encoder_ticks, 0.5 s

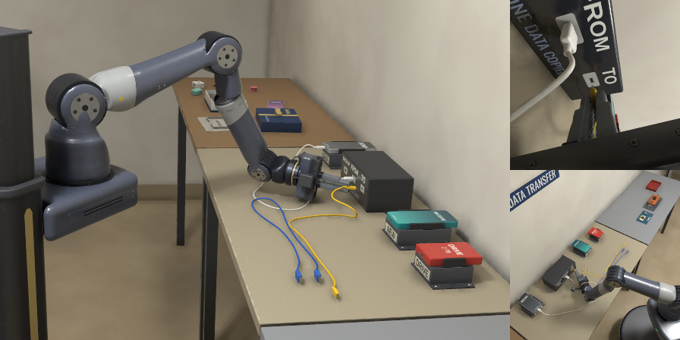R joints 28 80 69 -123 65 -119, 551 -450 55, 21 -97 -10, 8 -9 99, 6. Torso joints 535. Base. Camera -1159 -1194 696, 82 48 -31, 52 -85 5
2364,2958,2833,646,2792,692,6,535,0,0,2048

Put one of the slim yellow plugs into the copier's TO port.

2364,2963,2822,648,2787,686,0,535,0,0,2048
